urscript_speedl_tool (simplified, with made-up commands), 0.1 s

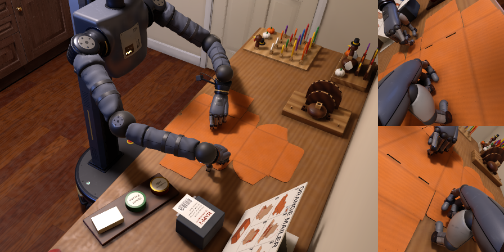R 156 1110 976, 4 100 8, 51 -9 85, 13, tips 17 28 107, 17 66 108, 6 44 74, -10 40 66, -22 39 60. L 166 1119 1215, 1 100 -1, 19 1 98, 26, tips 16 -19 106, 16 -75 107, 6 -44 75, -10 -40 66, -21 -39 60. Base. Camera 1118, 4 68 73, 100 -6 0

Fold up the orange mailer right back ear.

right: speedl(in_tool([0.000, 0.000, 0.000, 0.00, 0.00, 0.00]), a=5)
right: rq_move(221)
right: set_thumb([0.000, 0.000, 0.000])
right: set_index([0.000, 0.000, 0.000])
right: set_middle([0.000, 0.000, 0.000])
right: set_ring([0.000, 0.000, 0.000])
right: set_little([0.000, 0.000, 0.000])
left: speedl(in_tool([0.000, 0.000, 0.000, 0.00, 0.00, 0.00]), a=5)
left: rq_move(180)
left: set_thumb([0.000, 0.000, 0.000])
left: set_index([0.000, 0.000, 0.000])
left: set_middle([0.000, 0.000, 0.000])
left: set_ring([0.000, 0.000, 0.000])
left: set_little([0.000, 0.000, 0.000])
set_base([0.000, 0.000, 0.00])
